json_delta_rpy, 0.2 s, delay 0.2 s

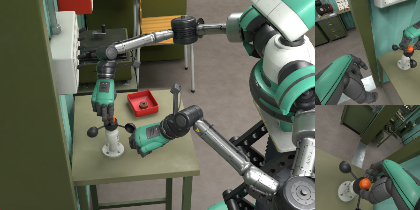R 587 -108 159, -1 -1 -100, 22 98 -1, 28, tips 15 25 124, 23 69 125, 6 68 125, -10 40 66, -21 39 59. L 487 145 248, -2 -41 -91, -100 2 1, 44, tips 15 -6 124, 15 -87 126, 6 -44 74, -10 -40 66, -21 -40 59. Base. Camera 588 1137 1176, -10 -78 -62, -99 14 0

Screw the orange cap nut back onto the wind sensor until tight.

{"right": {"position": {"x": 0.0, "y": 0.1, "z": -0.4}, "rotation": {"roll": -0.1, "pitch": -0.3, "yaw": -16.9}, "grip": 0.08, "thumb": {"thumb_x": 2.3, "thumb_y": 24.3, "thumb_z": -8.7}, "index": {"index_x": -0.9, "index_y": -8.0, "index_z": -2.8}, "middle": {"middle_x": 0.0, "middle_y": -10.1, "middle_z": -4.9}, "ring": {"ring_x": 0.1, "ring_y": 0.0, "ring_z": -3.2}, "little": {"little_x": -0.5, "little_y": 0.5, "little_z": -1.9}}, "left": {"grip": 0.47}}
